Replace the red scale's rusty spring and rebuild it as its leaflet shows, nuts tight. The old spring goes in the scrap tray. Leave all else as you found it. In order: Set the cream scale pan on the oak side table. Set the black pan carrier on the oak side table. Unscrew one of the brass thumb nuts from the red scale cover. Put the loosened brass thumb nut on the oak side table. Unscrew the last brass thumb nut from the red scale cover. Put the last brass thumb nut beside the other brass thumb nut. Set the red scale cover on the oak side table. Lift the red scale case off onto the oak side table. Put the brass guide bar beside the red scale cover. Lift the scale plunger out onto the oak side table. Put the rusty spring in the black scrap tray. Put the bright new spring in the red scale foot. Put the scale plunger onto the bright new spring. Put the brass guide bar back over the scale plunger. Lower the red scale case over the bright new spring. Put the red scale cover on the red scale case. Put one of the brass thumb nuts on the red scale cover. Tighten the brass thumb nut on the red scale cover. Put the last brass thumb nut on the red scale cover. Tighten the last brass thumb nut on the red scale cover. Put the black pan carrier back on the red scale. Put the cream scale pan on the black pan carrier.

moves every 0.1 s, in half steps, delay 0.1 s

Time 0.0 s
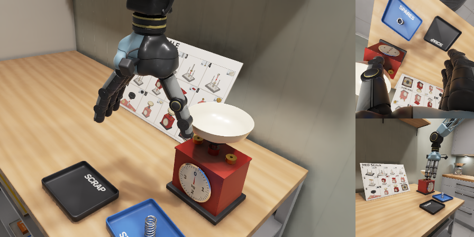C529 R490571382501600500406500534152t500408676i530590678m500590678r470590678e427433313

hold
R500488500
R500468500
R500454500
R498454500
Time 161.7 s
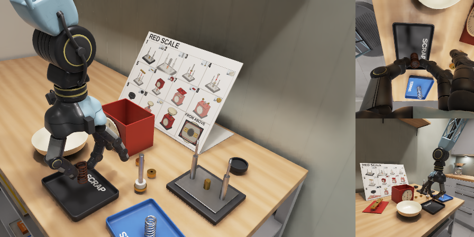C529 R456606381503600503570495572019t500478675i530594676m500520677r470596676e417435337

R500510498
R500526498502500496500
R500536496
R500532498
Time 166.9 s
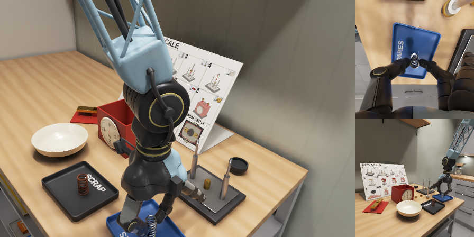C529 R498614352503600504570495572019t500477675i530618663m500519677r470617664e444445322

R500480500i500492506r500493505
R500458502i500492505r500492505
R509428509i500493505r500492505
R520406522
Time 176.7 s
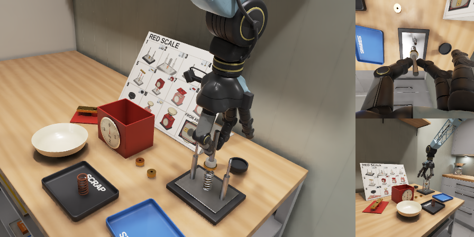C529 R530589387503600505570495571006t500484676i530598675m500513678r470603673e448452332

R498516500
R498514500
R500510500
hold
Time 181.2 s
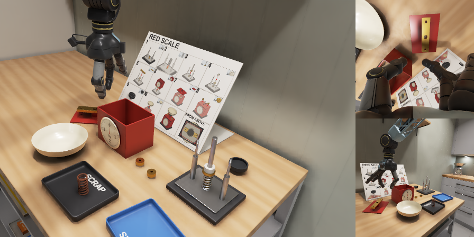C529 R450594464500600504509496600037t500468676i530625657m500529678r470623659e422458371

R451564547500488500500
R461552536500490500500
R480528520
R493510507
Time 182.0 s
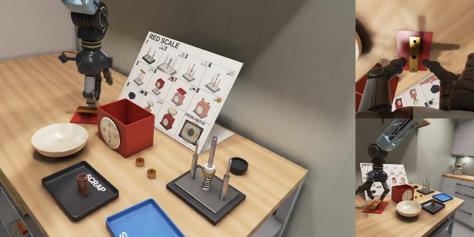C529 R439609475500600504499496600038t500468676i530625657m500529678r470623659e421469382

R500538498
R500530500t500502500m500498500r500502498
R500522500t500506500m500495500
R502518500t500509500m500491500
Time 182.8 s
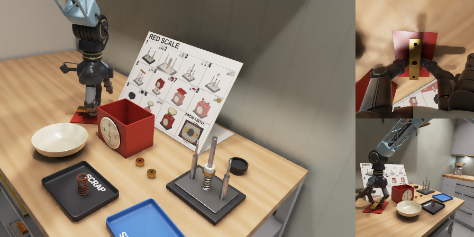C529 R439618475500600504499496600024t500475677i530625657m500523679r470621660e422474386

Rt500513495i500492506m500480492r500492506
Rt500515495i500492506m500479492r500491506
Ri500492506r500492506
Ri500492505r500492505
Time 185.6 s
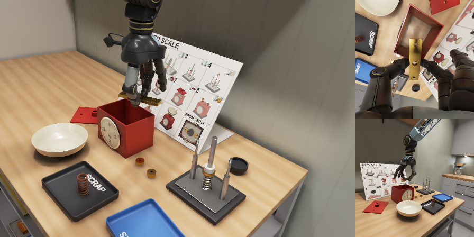C529 R486582430501600504538496592022t500476675i530594676m500522677r470595677e431447347

R580482421498520500500
R580480421498520498500
R582480419498522500500e524496461
R582480419500524500500
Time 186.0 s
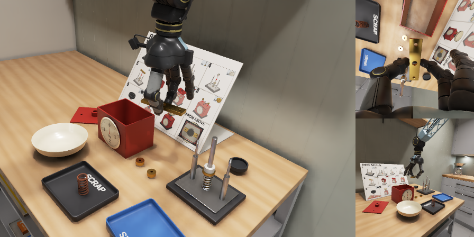C529 R501579415502600504549496587022t500476675i530594676m500522677r470595677e434446342

R582482421500522500500
R580482421500518498500
R579482424500516498500
R573486430500516500500
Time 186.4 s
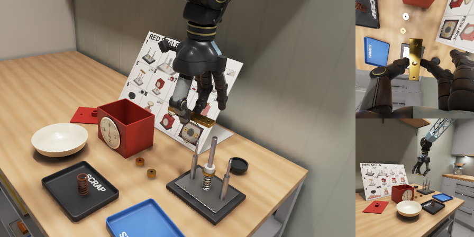C529 R518576399502600503562496578022t500476675i530594676m500522677r470595677e439446335

R557496446498514500500
R533508468498510500500
R513512487
R504508496
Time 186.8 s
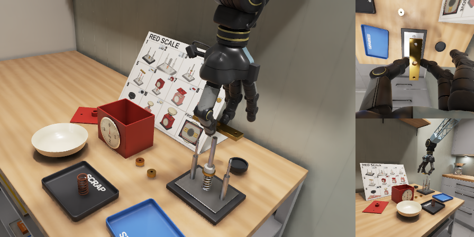C529 R530575388502600503569497572022t500476675i530594676m500522677r470595677e444448331

hold
hold
hold
hold
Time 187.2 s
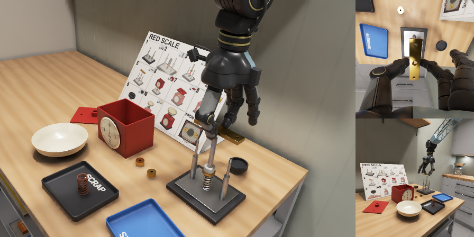C529 R530576387502600503570497572022t500476675i530594676m500522677r470595677e444448331

hold
R498498500
hold
hold
R500500500502500500500
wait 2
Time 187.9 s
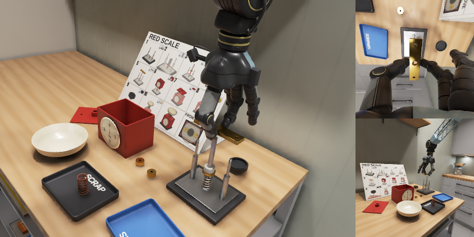C529 R530576387503600503570496572022t500476675i530594676m500522677r470595677e444448331

R498506500
R496514500500502502500
R496516500
R498510500
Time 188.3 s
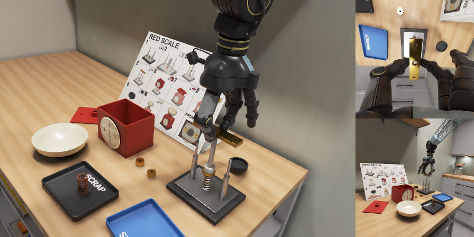C529 R530578387502600503570496571022t500476675i530594676m500522677r470595677e445449331

R498504500
hold
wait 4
R500500500
R500502500
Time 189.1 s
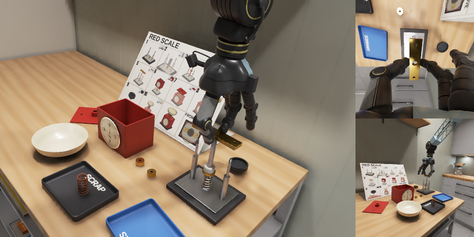C529 R530579387502600503570496571022t500476675i530594676m500522677r470595677e446449332

R500504500
R500504498
hold
R500504500
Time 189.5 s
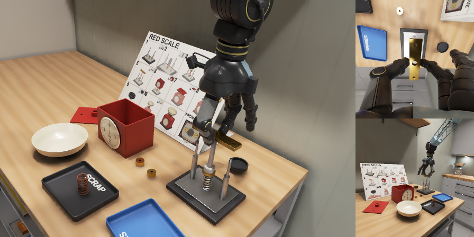C529 R530581387502600503570496571022t500476675i530594676m500522677r470595677e446450332

R500506500
R500508500
R500508500
R500508500
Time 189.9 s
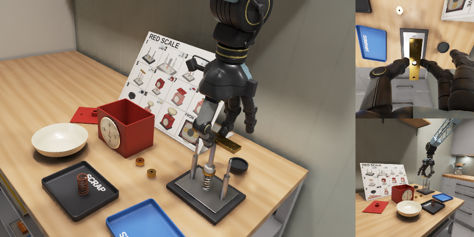C529 R530582387502600503570496571022t500476675i530594676m500522677r470595677e447451332

R500510500
R500510498
R500510498
R500510500
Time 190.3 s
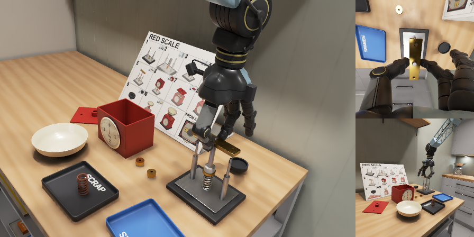C529 R530584387502600503570496571022t500476675i530594676m500522677r470595677e447451333

R500510500
R500510500
R500508500
R500506500
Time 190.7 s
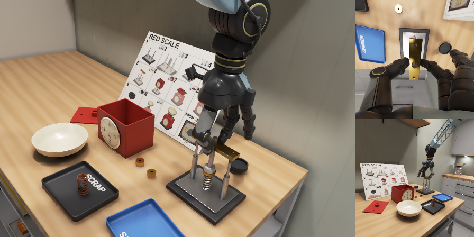C529 R530587387502600503570496571022t500476675i530594676m500522677r470595677e448452333

R500506500
R500506498
R498506498
hold
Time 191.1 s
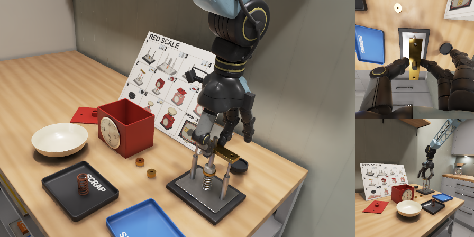C529 R530589387502600503570496571022t500476675i530594676m500522677r470595677e449453333

R500500500
hold
hold
R500518500
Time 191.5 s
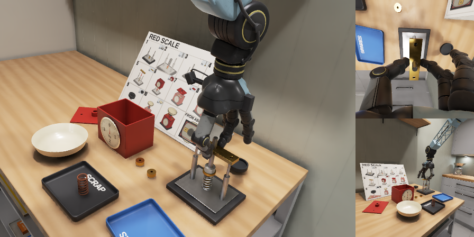C529 R530589387502600503570496571022t500476675i530594676m500522677r470595677e449453334

R498540500
R498548500
R500538500
R500526500
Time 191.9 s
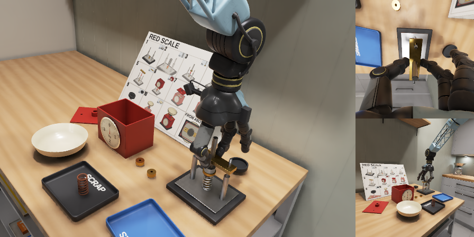C529 R530597387501600503570497571022t500476675i530594676m500522677r470595677e452456335

R500520500
R498512500
hold
hold
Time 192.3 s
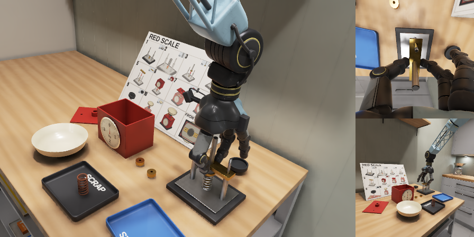C529 R530600387502600503570496571022t500476675i530594676m500522677r470595677e453458336

hold
R500500500t500511497m500484495
Rt500504499m500495499
Rt500499500m500501500
hold
R500500500t500499500
Rt500499500m500501500
Rt500497500i500502499m500503500r500502499
Rt500494500i500511495m500506500r500511494
Rt500494500i500520489r500517491
Rt500496500r500519489
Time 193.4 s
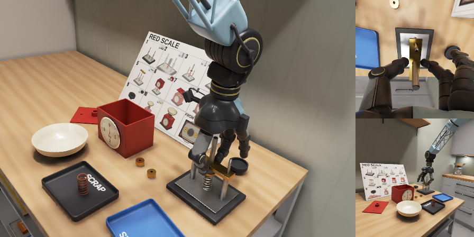C529 R530600387502600503570496571031t500472676i530597675m500526678r470597675e453458336

R500494500t500499500i500516490m500501500r500516489
R500468500t500497500i500512491m500504500r500512490
R500434500t500493500i500509493m500507500r500509493
R498404500t500490500i500505496m500510500r500509492
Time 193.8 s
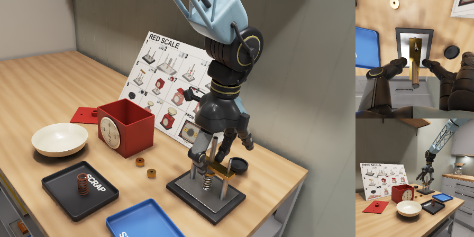C529 R530598387502600503570496571038t500468676i530620662m500530678r470617664e452457336

R498394500t500488500m500511500r500505496
R494406505t500488500m500512500r500503497
R485432514t500487500i500502498m500512500e474476487
R463468534t500487500m500512500
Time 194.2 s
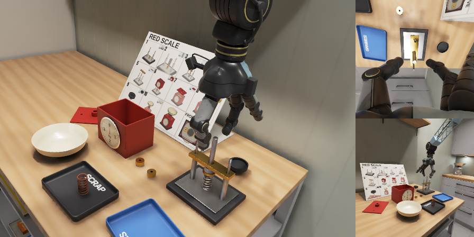C529 R529579387502600504570496571062t500457676i530624658m500542678r470624657e445449332

R441498552t500487500m500512500r500504497
R423516570498498500500t500487500m500512500
R417522575t500487500m500512500r500503497
R415522577t500487500m500512500
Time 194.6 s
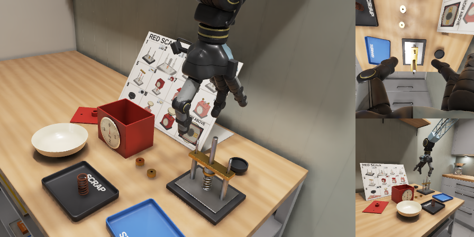C529 R519576397502600503570496571090t500443676i530625657m500556678r470624658e439446335

R413524575t500487500m500512500
R413524577498500502500t500489500m500510500
R413524577
R415524577
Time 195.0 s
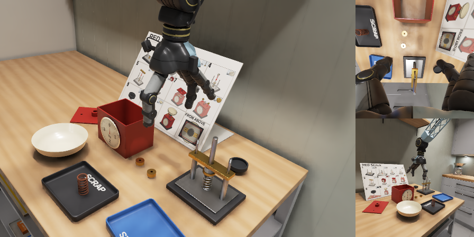C529 R501581413502600502570497572118t500428676i530625657m500570678r470625656e433446343

R413522575
R413522575
R417524575500498500500
R428522566
